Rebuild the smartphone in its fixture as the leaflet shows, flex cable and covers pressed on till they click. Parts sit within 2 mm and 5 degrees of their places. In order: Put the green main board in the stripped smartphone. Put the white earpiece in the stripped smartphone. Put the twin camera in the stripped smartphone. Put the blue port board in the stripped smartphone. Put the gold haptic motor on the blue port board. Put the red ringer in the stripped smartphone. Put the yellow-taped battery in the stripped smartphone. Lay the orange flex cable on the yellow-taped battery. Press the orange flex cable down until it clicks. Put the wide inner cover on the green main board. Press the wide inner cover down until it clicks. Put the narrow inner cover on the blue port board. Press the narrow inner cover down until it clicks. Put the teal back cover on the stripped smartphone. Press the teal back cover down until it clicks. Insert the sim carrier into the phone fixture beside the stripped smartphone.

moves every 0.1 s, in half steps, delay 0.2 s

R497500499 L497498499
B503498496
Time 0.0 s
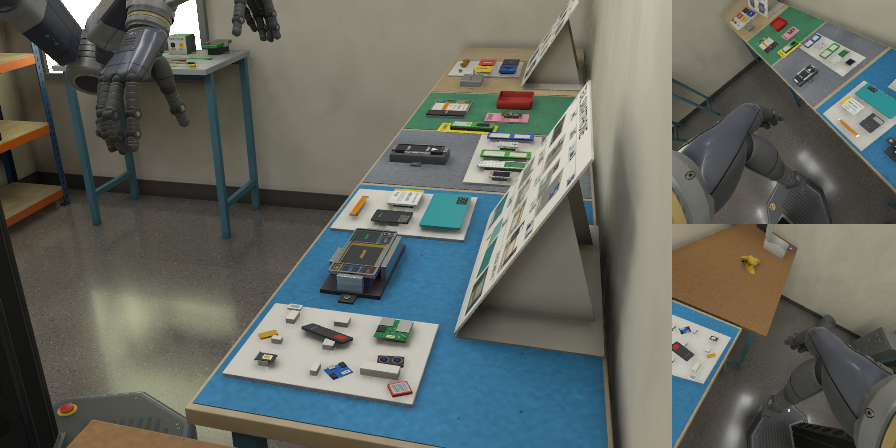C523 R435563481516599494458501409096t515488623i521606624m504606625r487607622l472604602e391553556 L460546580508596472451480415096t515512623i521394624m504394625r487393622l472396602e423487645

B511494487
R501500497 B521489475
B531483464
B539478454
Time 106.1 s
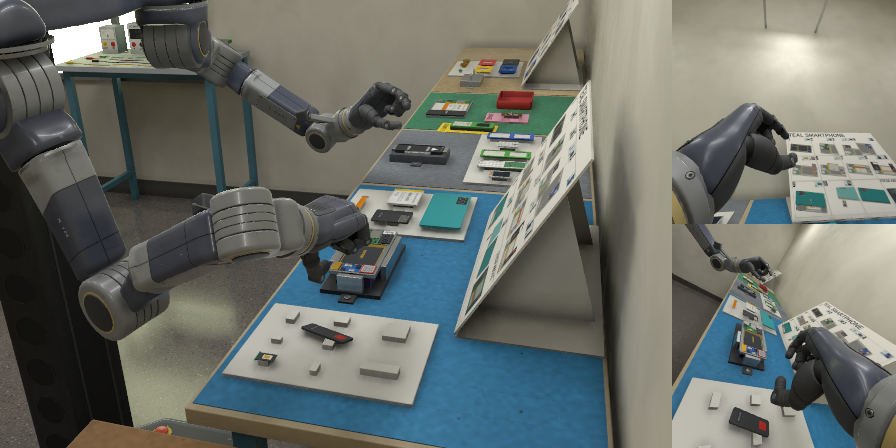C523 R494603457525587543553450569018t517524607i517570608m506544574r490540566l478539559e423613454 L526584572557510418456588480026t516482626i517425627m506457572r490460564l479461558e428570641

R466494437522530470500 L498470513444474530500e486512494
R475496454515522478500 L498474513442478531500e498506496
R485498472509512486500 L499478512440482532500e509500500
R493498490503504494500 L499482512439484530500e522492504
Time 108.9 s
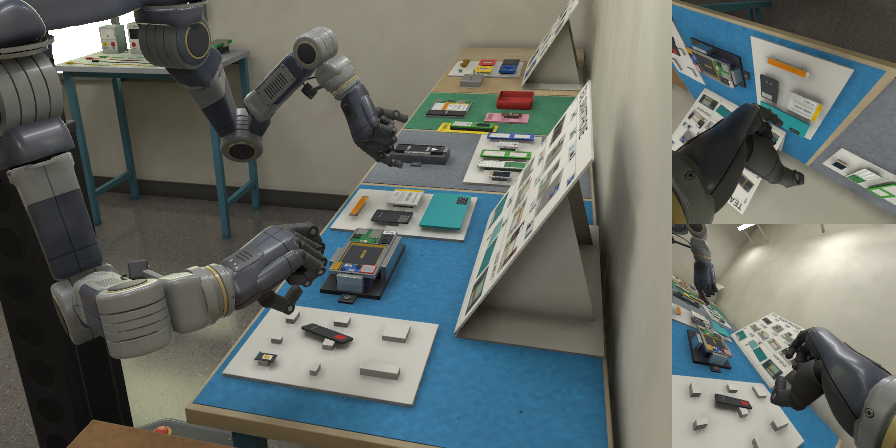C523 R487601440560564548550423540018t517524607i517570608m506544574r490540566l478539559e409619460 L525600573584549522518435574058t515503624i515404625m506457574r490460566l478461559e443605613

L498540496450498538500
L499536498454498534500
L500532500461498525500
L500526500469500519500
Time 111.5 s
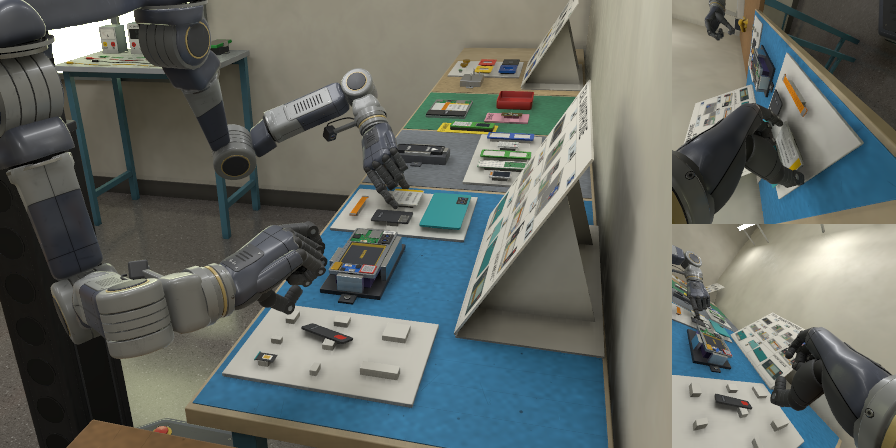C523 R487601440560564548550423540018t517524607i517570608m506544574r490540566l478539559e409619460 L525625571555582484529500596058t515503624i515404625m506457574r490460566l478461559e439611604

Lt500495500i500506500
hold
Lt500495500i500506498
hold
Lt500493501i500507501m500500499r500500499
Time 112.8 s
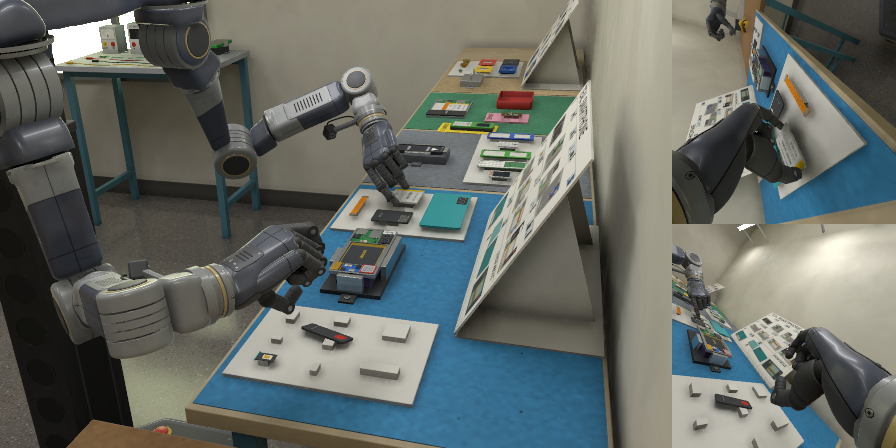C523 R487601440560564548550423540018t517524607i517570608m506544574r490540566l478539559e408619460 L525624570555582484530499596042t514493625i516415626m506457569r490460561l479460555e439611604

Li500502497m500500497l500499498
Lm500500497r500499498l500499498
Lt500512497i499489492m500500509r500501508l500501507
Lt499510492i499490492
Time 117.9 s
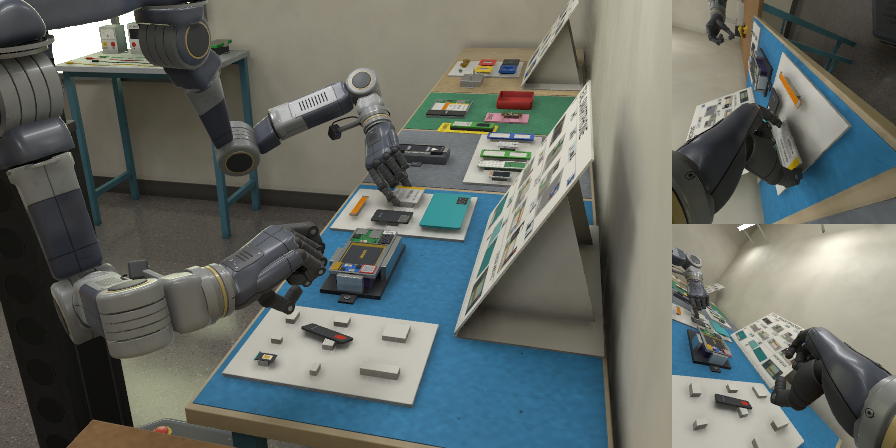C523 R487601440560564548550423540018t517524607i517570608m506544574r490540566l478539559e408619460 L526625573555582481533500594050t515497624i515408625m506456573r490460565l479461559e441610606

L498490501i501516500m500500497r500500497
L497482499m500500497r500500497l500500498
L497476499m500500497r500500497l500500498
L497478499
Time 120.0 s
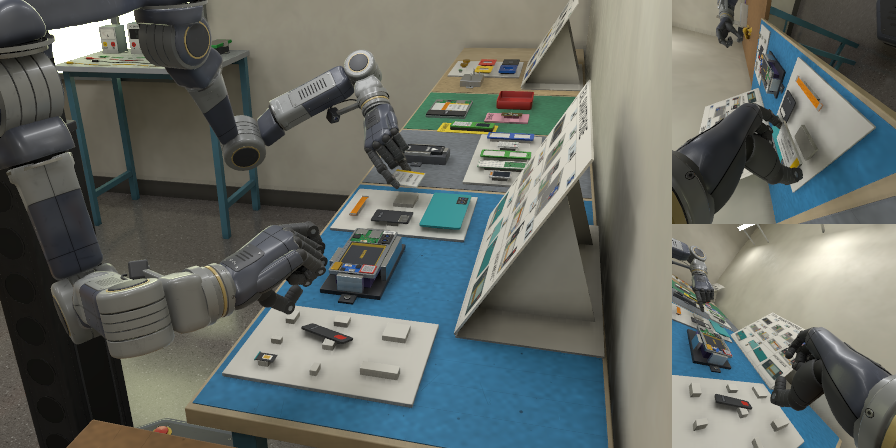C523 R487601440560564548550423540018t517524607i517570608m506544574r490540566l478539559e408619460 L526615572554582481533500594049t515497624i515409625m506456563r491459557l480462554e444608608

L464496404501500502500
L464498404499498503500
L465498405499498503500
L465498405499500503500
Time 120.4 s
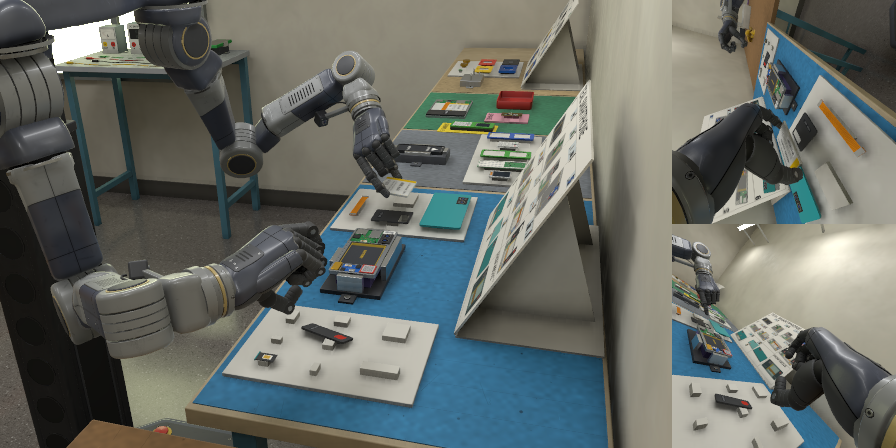C523 R487601440560564548550423540018t517524607i517570608m506544574r490540566l478539559e409619460 L519613552553583481533500594049t515497624i515409625m506456563r491459557l480462554e443610604

L464498404499500503500e511506478
L462498404e516504480
L463498406499498503500e520502478
L465498405
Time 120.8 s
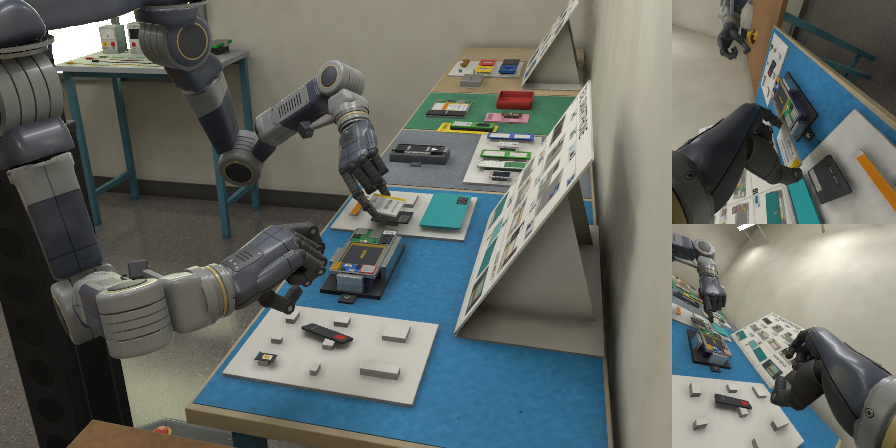C523 R487601440560564548550423540018t517524607i517570608m506544574r490540566l478539559e409619460 L512613530551584482532501595049t515497624i515409625m506456563r491459557l480462554e445613598

L466498407
L466500412498500501500
L470502423499500503500
R498498501 L481510451
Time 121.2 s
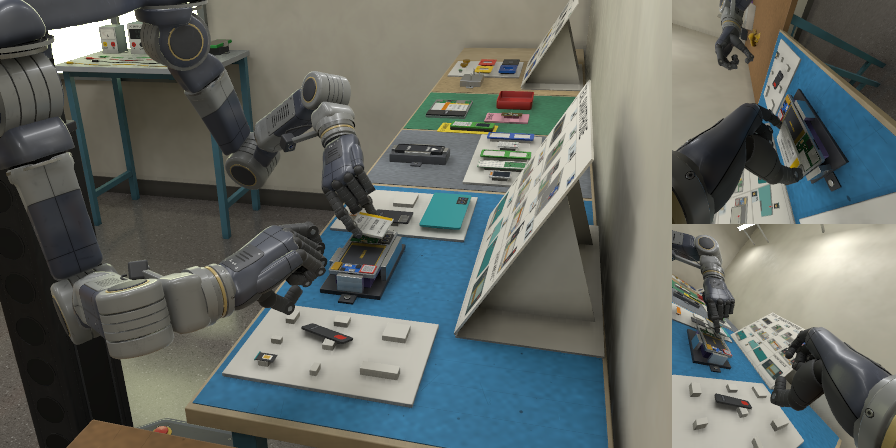C523 R487601440560564548550423540018t517524607i517570608m506544574r490540566l478539559e408619460 L505613509550585482531502595049t515497624i515409625m506456563r491459557l480462554e451612592

L490518478
L495518496
L498510501
hold
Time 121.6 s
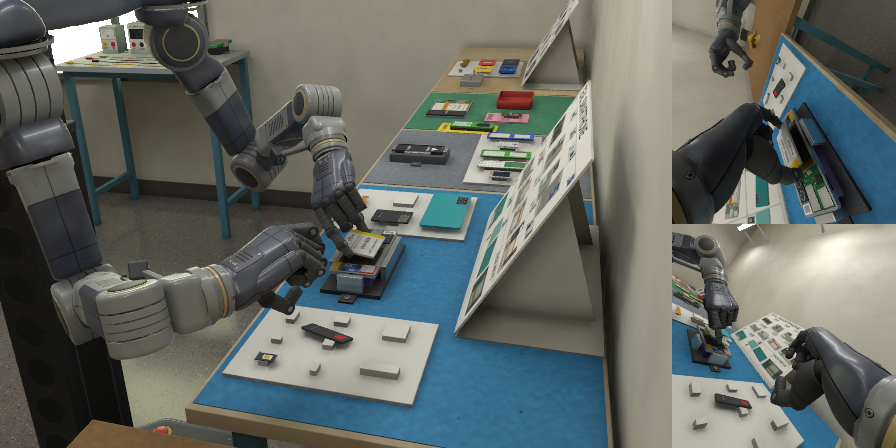C523 R487601440560564548550423540018t517524607i517570608m506544574r490540566l478539559e409619460 L501616500549586482531502595049t515497624i515409625m506456563r491459557l480462554e454612588

hold
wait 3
L499500503
hold
hold
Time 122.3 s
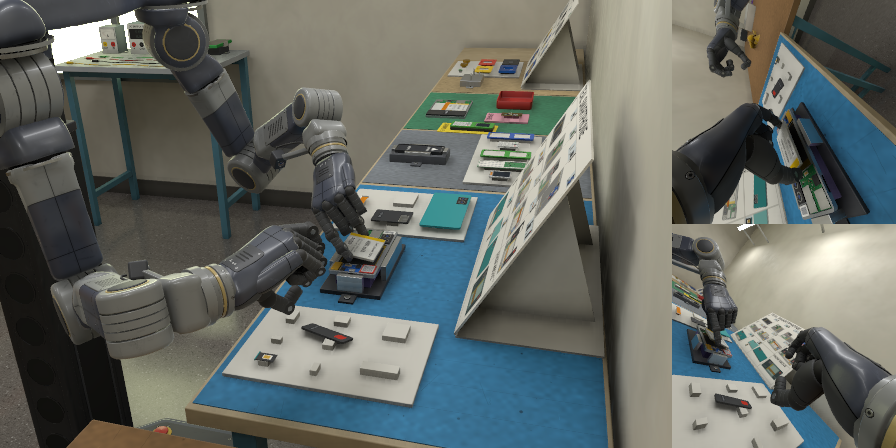C523 R487601440560564548550423540018t517524607i517570608m506544574r490540566l478539559e409619460 L502617500549585482531502595049t515497624i515409625m506456563r491459557l480462554e453613588

hold
L498504501
L498508501501498502500
L498506501
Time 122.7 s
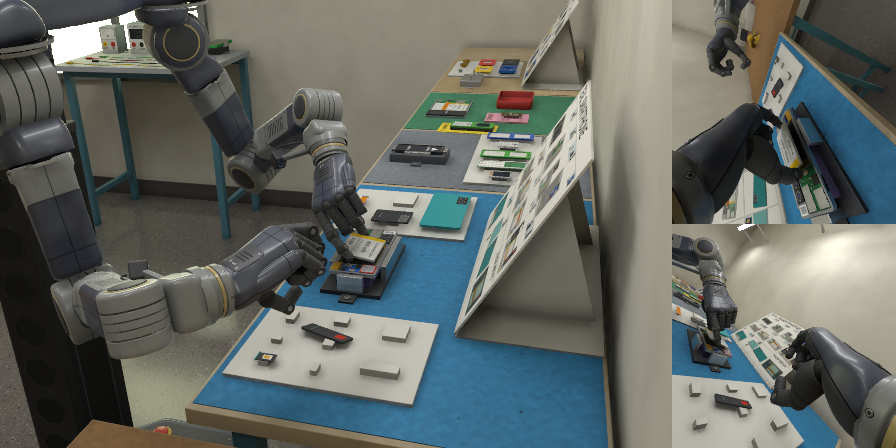C523 R487601440560564548550423540018t517524607i517570608m506544574r490540566l478539559e409619460 L502617500549585482531502595049t515497624i515409625m506456563r491459557l480462554e453613588

L498502501500500500500
L501500502
hold
L502500504
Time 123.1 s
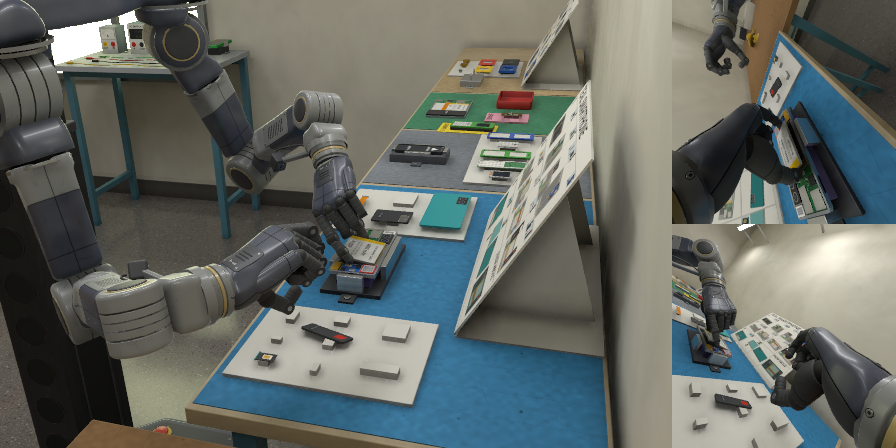C523 R487601440560564548550423540018t517524607i517570608m506544574r490540566l478539559e409619460 L502619500548586483530502595049t515497624i515409625m506456563r491459557l480462554e452613587

L502500504
L501500502501500497500
L501500502503500496500
L498500501
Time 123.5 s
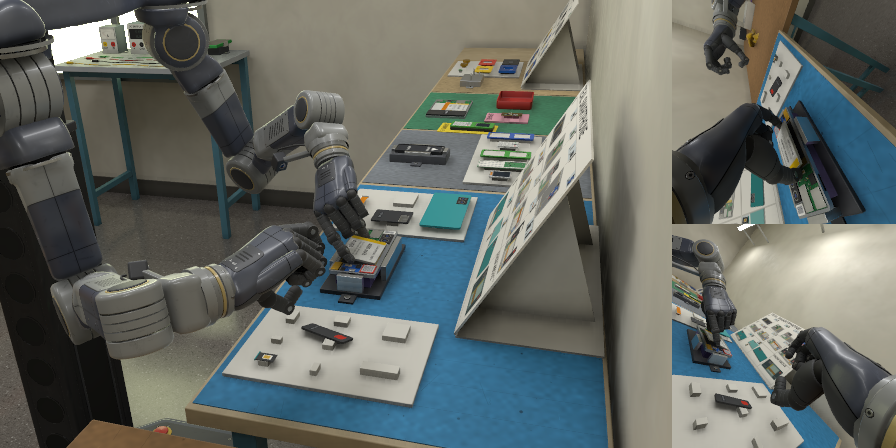C523 R487601440560564548550423540018t517524607i517570608m506544574r490540566l478539559e409619460 L502619500548586483530502595049t515497624i515409625m506456563r491459557l480462554e452613588

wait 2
Lt500492500i500508500l500501500
Lt501500500i500501500l500500501
Lt500502500i500499500l500499500
Lt500503500i500498500l500499500
Lt500503500i500497500
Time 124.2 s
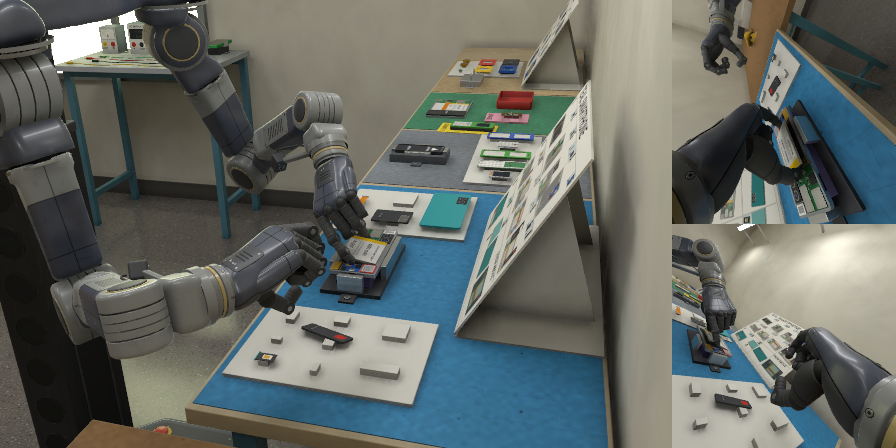C523 R487601440560564548550423540018t517524607i517570608m506544574r490540566l478539559e409619460 L502619500550585484530500595051t515498624i514408625m506456563r491459557l479462554e453613588

Lt500503500i500497500
Lt500503500m500500505r500500503l500500502
Lm500500506r500501504l500500504
L498496501m500501507
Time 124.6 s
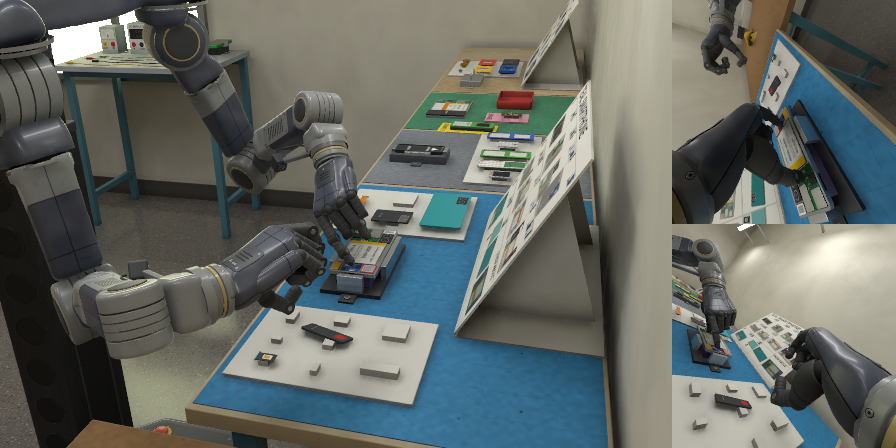C523 R487601440560564548550423540018t517524607i517570608m506544574r490540566l478539559e409619460 L502619500550585484530500595056t515501624i514405625m506456563r491459557l479461554e452613588

L498488501m500500506r500500505l500499503
L498478501m500500505l501500502
L498472501r499499503
L498476501r499500502
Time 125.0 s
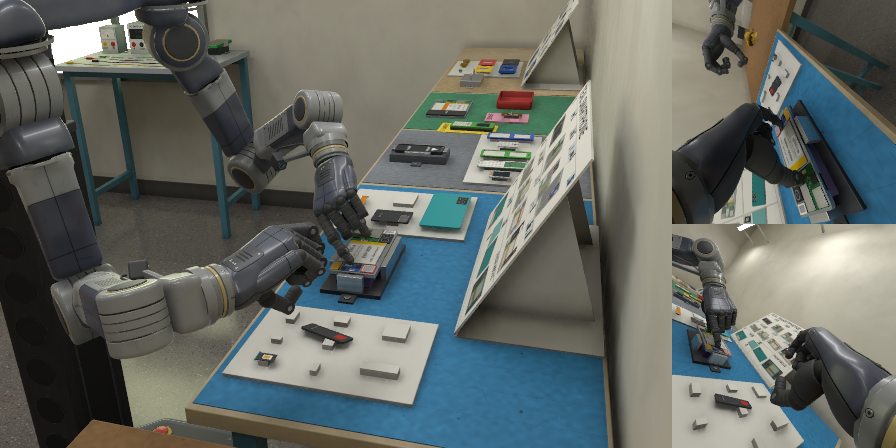C523 R487601440560564548550423540018t517524607i517570608m506544574r490540566l478539559e409619460 L502618500550585484530500595058t515503624i514404625m506457571r491460562l478461558e453613588

hold
hold
Lr500500501
hold
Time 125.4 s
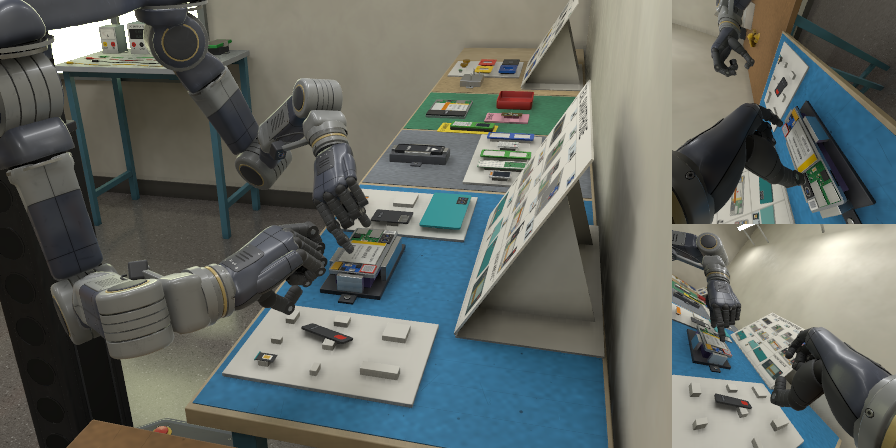C523 R487601440560564548550423540018t517524607i517570608m506544574r490540566l478539559e409619460 L502613500550585484530500595058t515503624i514404625m506457574r490460566l479461559e457611588

L498498501e515488515
Le531474533
L501498502e539462543
Le540456544
Le542450544
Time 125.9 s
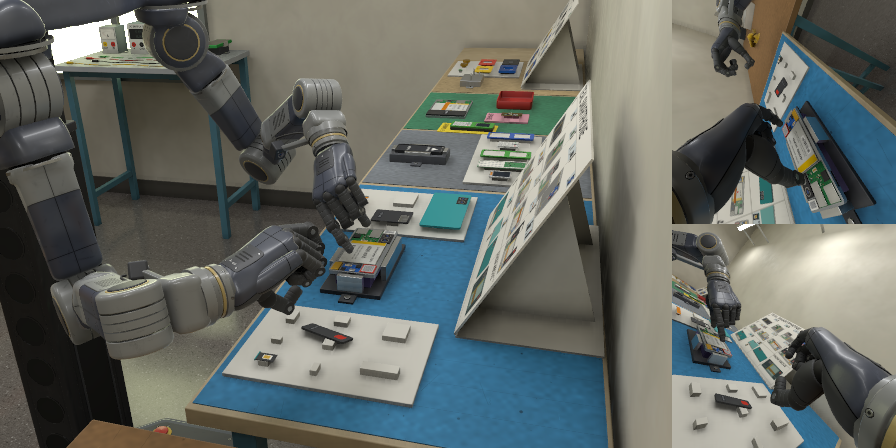C523 R487601440560564548550423540018t517524607i517570608m506544574r490540566l478539559e409619460 L502613500550585484530500595058t515503624i514404625m506457574r490460566l479461559e460608591

Le543446543
Le543440538
Le541434535
Le540430528
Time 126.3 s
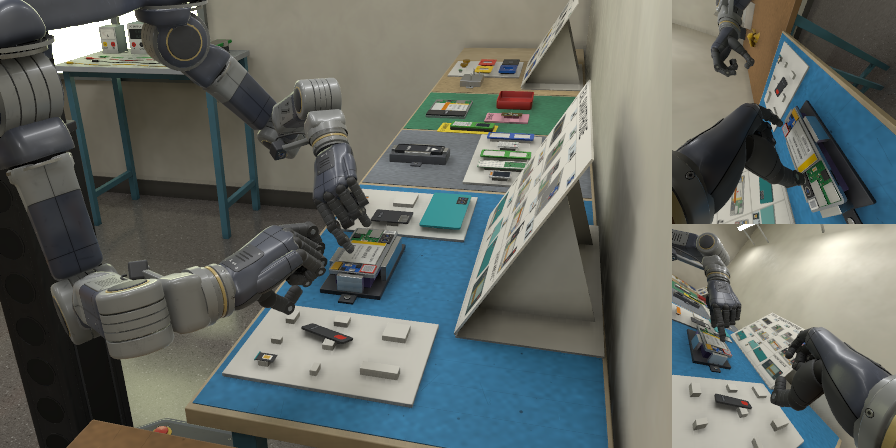C523 R487601440560564548550423540018t517524607i517570608m506544574r490540566l478539559e409619460 L502613500550585484530500595058t515503624i514404625m506457574r490460566l479461559e469598601

Le529446521
hold
hold
L497500504t500498500i501502500
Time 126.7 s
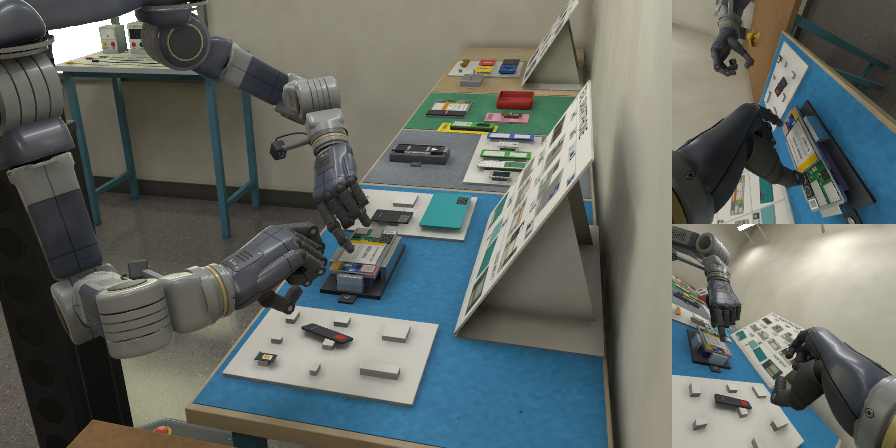C523 R487601440560564548550423540018t517524607i517570608m506544574r490540566l478539559e409619460 L502613500550585484530500595058t515503624i514404625m506457574r490460566l479461559e477584607

L499500512501494502500t500493499i501509496
L501500522502484504500t500489494i500513489
L502500538502476508500t500487486i501514483
L504504550501468511500t500488484i501510487
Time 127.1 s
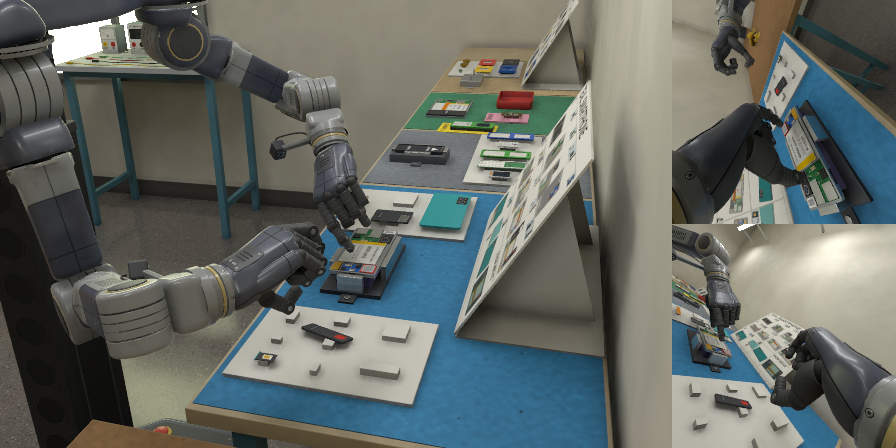C523 R487601440560564548550423540018t517524607i517570608m506544574r490540566l478539559e409619460 L503614501549586485529500596053t515500624i515408625m506457574r490460566l479461559e476584608

L506504558502462512500t501489488i501510493
L507504564501458515500t501488494i501510498e467510527
L508502566501458515500t501490498i501512500
L506502567500458513500t501490499i500505500
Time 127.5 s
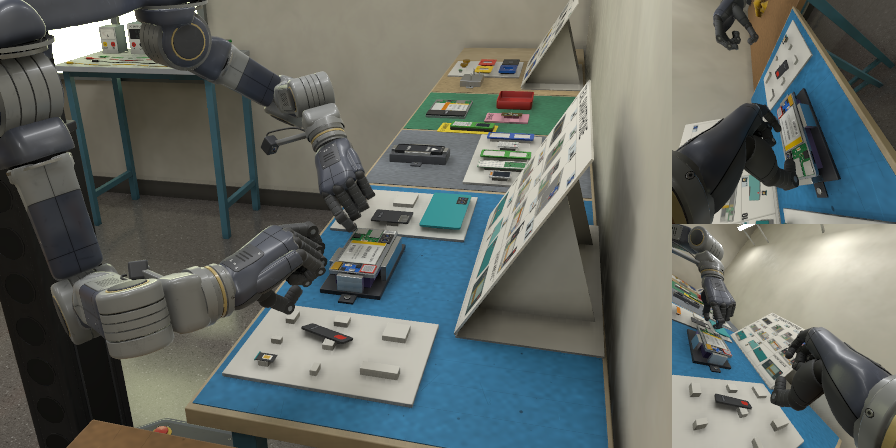C523 R487601440560564548550423540018t517524607i517570608m506544574r490540566l478539559e409619460 L503614512545589497506501600028t516484608i516425608m506457574r490460566l479461559e470587613

L506504567498458513500i501504500
L508504566496458514500i500502500
L508504566496458514500t500503500i501504499
L509504568496458514500t501492496i503515493m500500498r500500498l500499498
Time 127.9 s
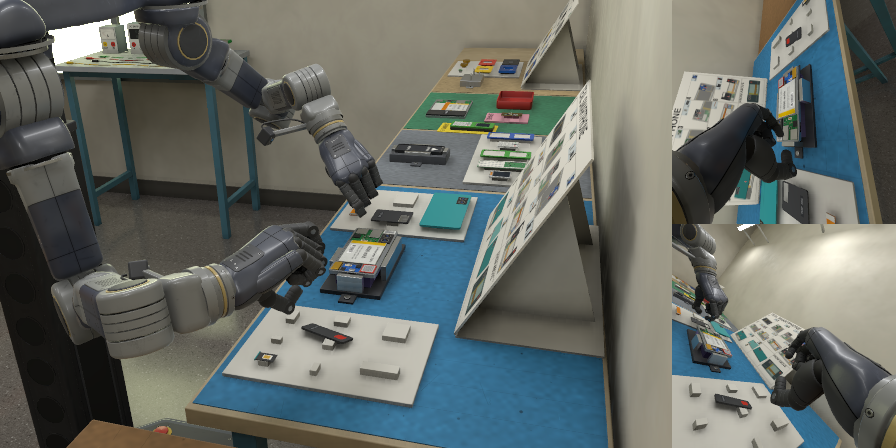C523 R487601440560564548550423540018t517524607i517570608m506544574r490540566l478539559e409619460 L505616527533594509473501596011t517471606i517435608m506457574r490460566l479461559e460590619

L506504567494458514500t500498500i500501500m500499500r501500500l500499500
L507502569493458513500t501490497i501507497m500500499r500500499l500500499
L509504568492458511500t500503502i498492503m500500501r500500501l500500501e450510513
L507504569490458510500i499494502e449508511
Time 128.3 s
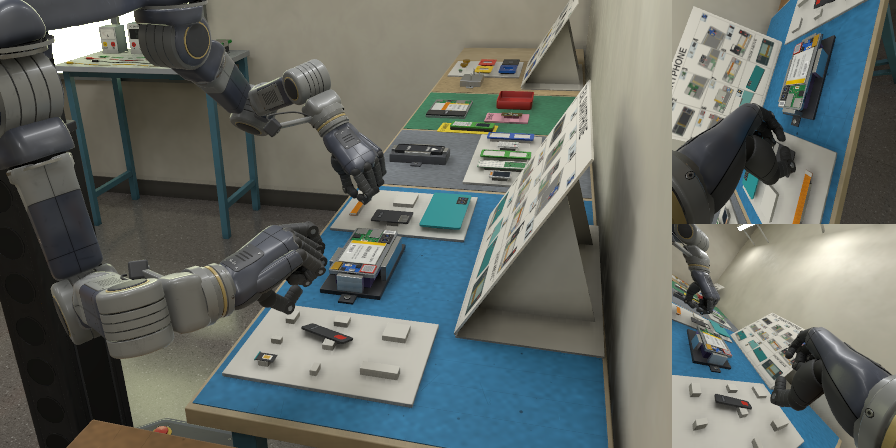C523 R487601440560564548550423540018t517524607i517570608m506544574r490540566l478539559e409619460 L506617542519597513444500583001t518467604i520445604m506457573r490460565l479461558e449594622

L507504569490458510500l500500501
L507504569489458508500
L507504569489458508500
L506506565490460507500
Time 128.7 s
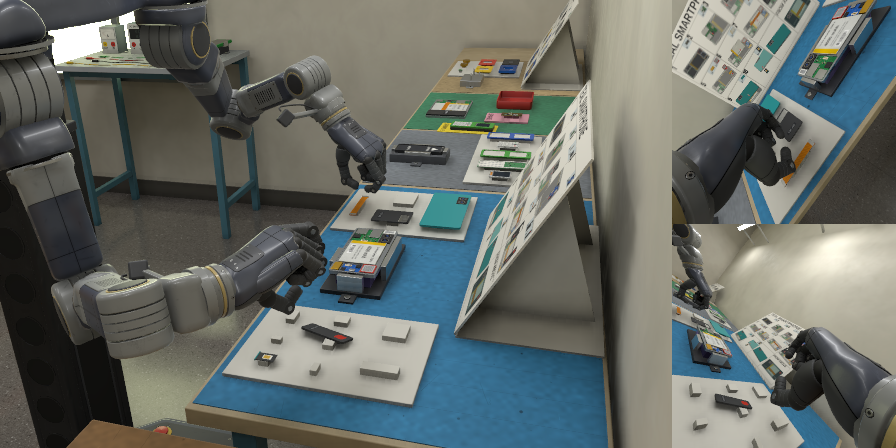C523 R487601440560564548550423540018t517524607i517570608m506544574r490540566l478539559e409619460 L507618557508599509421500561007t518469606i518437607m506457574r490460566l478461559e437596624

L503510553491468505500
L502516538492478502500
L501520520496488502500
L500522504
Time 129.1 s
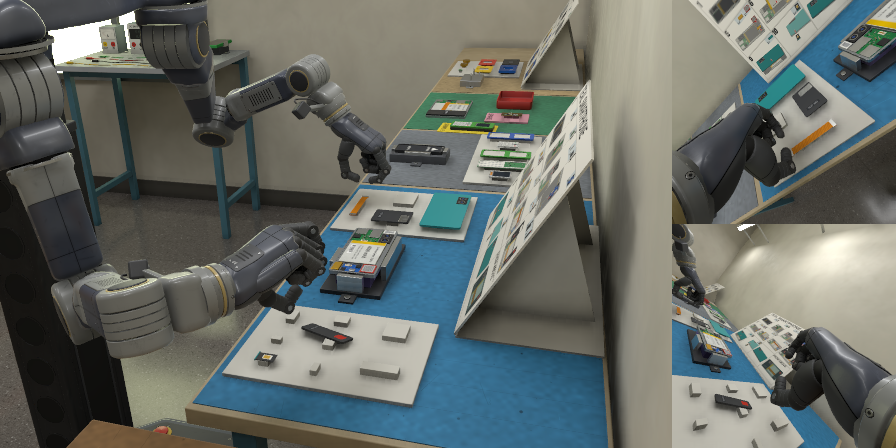C523 R487601440560564548550423540018t517524607i517570608m506544574r490540566l478539559e409619460 L508620571501600502406500535008t518469606i518437607m506457574r490460566l478461559e427600622

L498516501
L498512501
hold
L497504499
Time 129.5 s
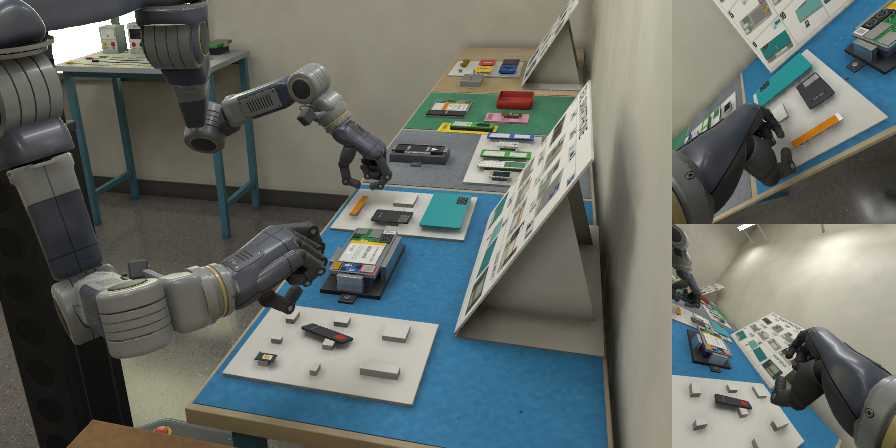C523 R487601440560564548550423540018t517524607i517570608m506544574r490540566l478539559e409619460 L509624573500600500405500530008t518469606i518437607m506457574r490460566l478461559e423602621

hold
hold
hold
hold
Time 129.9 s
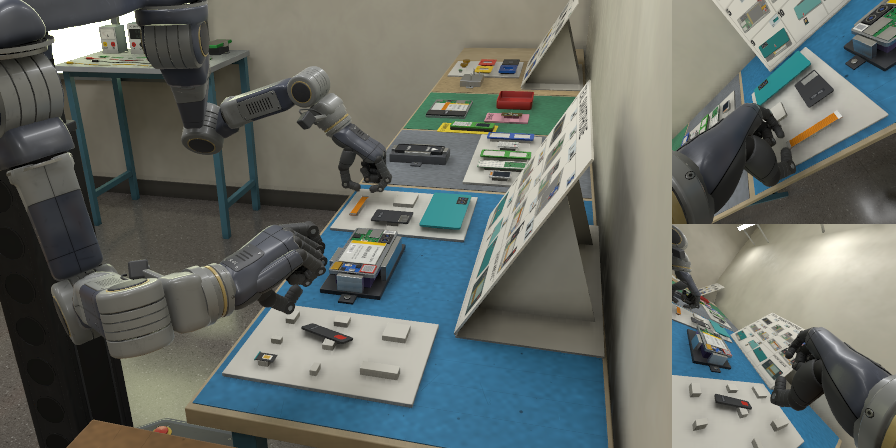C523 R487601440560564548550423540018t517524607i517570608m506544574r490540566l478539559e409619460 L509625573500600500405500530008t518469606i518437607m506457574r490460566l478461559e422602620

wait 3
L499506498
L499512498
L500512500
L500510500
hold
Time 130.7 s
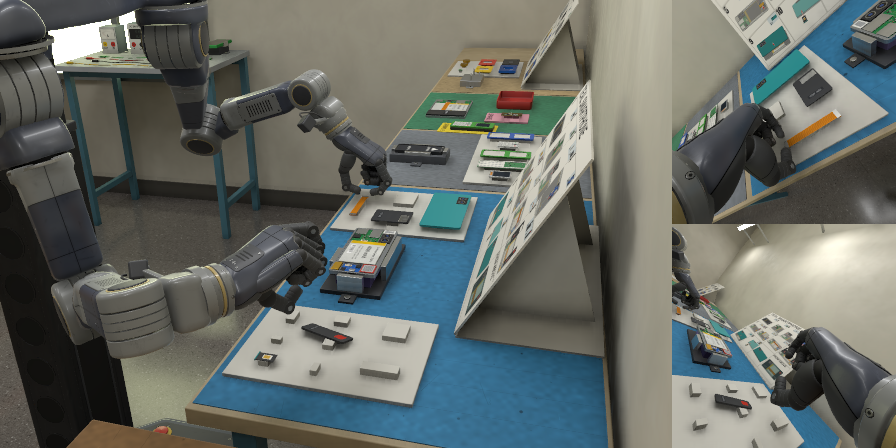C523 R487601440560564548550423540018t517524607i517570608m506544574r490540566l478539559e409619460 L509627573500600500405500530008t518469606i518437607m506457574r490460566l478461559e422603620

hold
L498500501
hold
Lt500496500i500504500
Lt500495500
Li500505500
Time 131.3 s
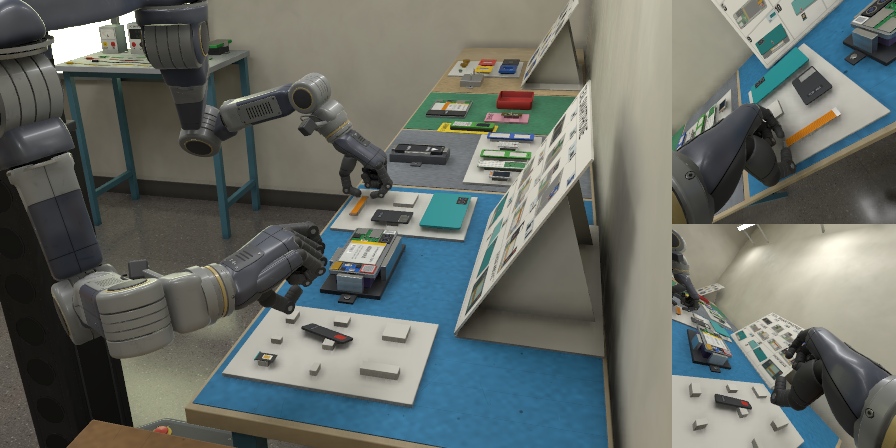C523 R487601440560564548550423540018t517524607i517570608m506544574r490540566l478539559e409619460 L509628573500600500405500530008t518469606i518437607m506457574r490460566l478461559e421603619

Li501505500
Lt500499500i501505500
Lt500501499i500501499
Lt500498498i500502498m500500497r500500497l501500498
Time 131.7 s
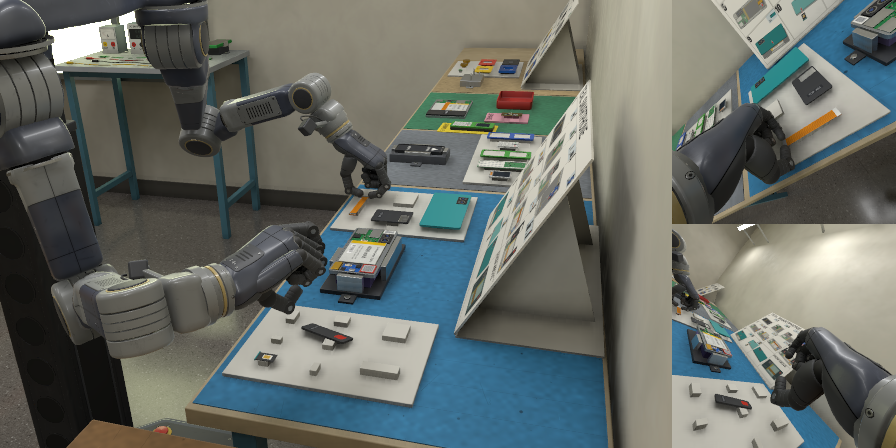C523 R487601440560564548550423540018t517524607i517570608m506544574r490540566l478539559e409619460 L509628573500600500405500530001t518465607i518441608m506457574r490460566l478461559e421603619

hold
L498498501t501496498i501504498m500500497r500500497l501500497
L497492499i501504499m500500497r500500497
L497484499m500500497r500500497l500500498
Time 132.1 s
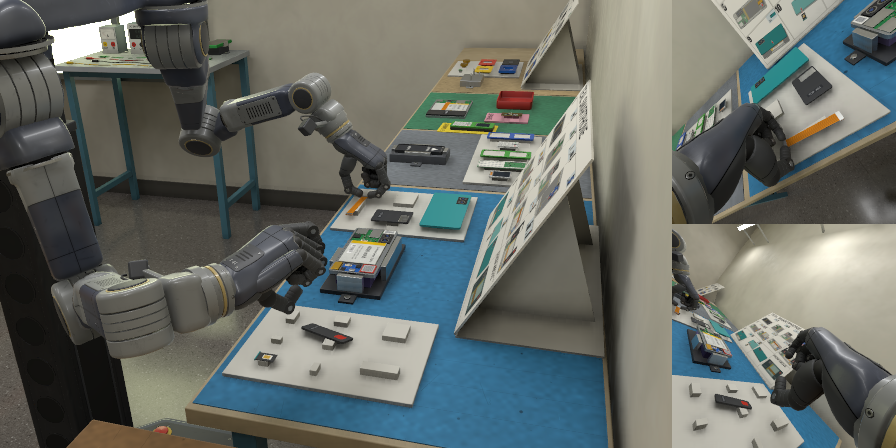C523 R487601440560564548550423540018t517524607i517570608m506544574r490540566l478539559e409619460 L509628573500600500405500530002t517466606i518442608m507457572r490460564l479461558e421603619

L497478499m500500497r500500497l500500498
L498478501m500500497r500500497l500500498
L498486501
Lm500499498r500499498l500499498
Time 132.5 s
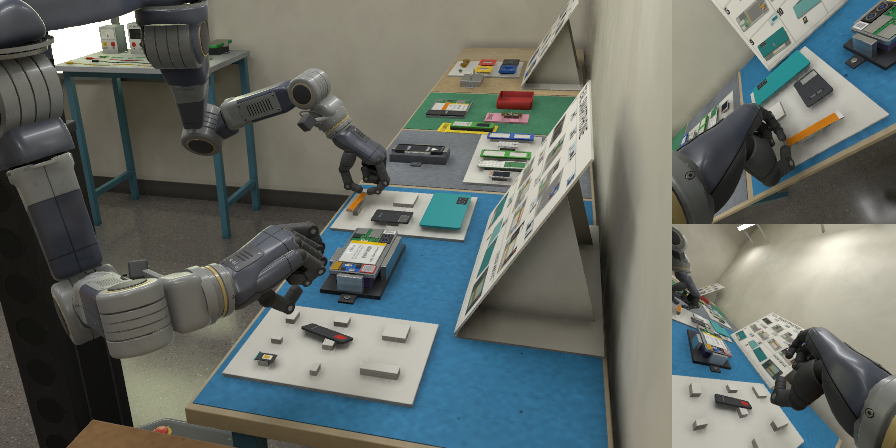C523 R487601440560564548550423540018t517524607i517570608m506544574r490540566l478539559e409619460 L509626573500600500405500530001t518466606i519443608m507457568r490460561l479461555e422602620

hold
hold
Lm500500499l501501500
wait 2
Ll501500501
hold
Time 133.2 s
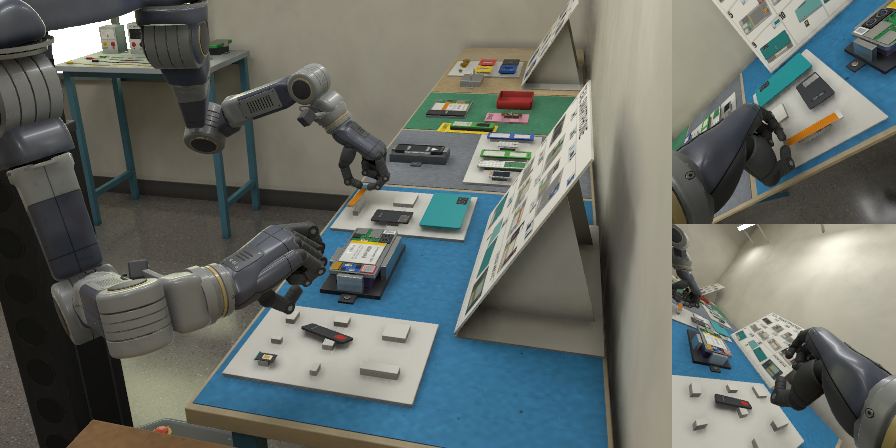C523 R487601440560564548550423540018t517524607i517570608m506544574r490540566l478539559e409619460 L509624573500600500405500530002t518466606i519443608m507456564r490459558l479460553e423602620

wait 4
L498472496
L497450486e535484515
L496460450499498498500e552492504
L494480412e567508482
L491492394498498496500e576514464
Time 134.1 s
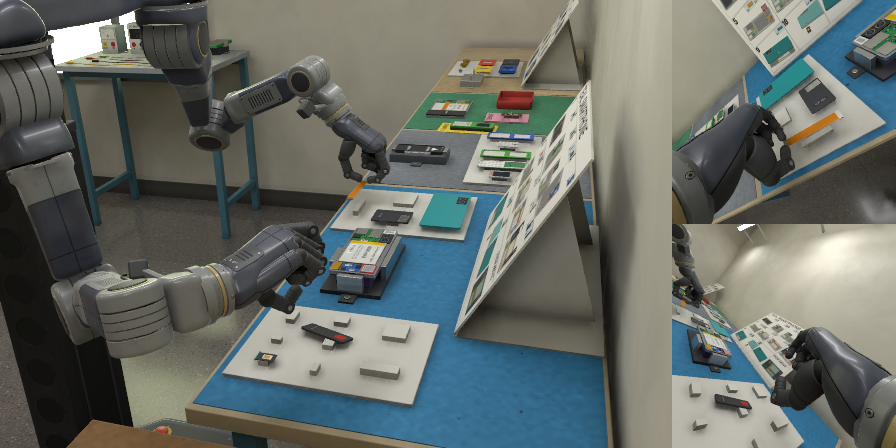C523 R487601440560564548550423540018t517524607i517570608m506544574r490540566l478539559e409619460 L509619572500600500405500530002t518466606i519443608m507456564r490459558l479460553e427600622

L490498389e580514455
L490500389498498496500e584512446
L490498389498496496500e587508437
L490498389e585502429
